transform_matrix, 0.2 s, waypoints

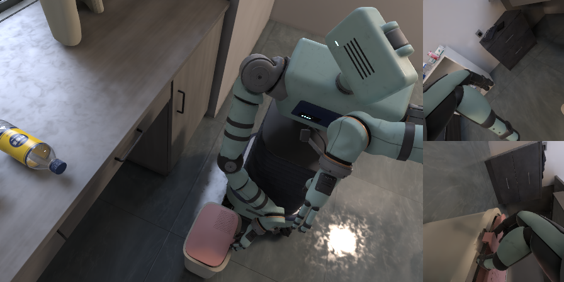R 448 -83 315, -1 -49 -87, 98 -17 9, 25, tips 13 14 104, 12 66 106, 6 37 62. L 503 -16 860, 0 0 -100, -100 0 0, 81, tips 13 10 103, 18 -89 104, 3 -89 105. Camera 844 -185 1433, -58 -12 -80, -37 92 13
right matrix: 0.186 0.982 -0.007 0.448 0.857 -0.166 -0.488 -0.083 -0.480 0.085 -0.873 0.315; gripper: 0.025; thumb: 0.013 0.014 0.104; index: 0.012 0.066 0.106; middle: 0.006 0.037 0.062
left matrix: 0.000 -1.000 -0.003 0.503 -1.000 0.000 -0.004 -0.016 0.004 0.003 -1.000 0.860; gripper: 0.081; thumb: 0.013 0.010 0.103; index: 0.018 -0.089 0.104; middle: 0.003 -0.089 0.105

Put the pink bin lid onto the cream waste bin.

right matrix: 0.145 0.989 -0.001 0.448 0.913 -0.134 -0.384 -0.081 -0.380 0.055 -0.923 0.315; thumb: 0.013 0.013 0.104
left matrix: 0.000 -1.000 -0.003 0.504 -1.000 0.000 -0.003 -0.016 0.003 0.003 -1.000 0.860
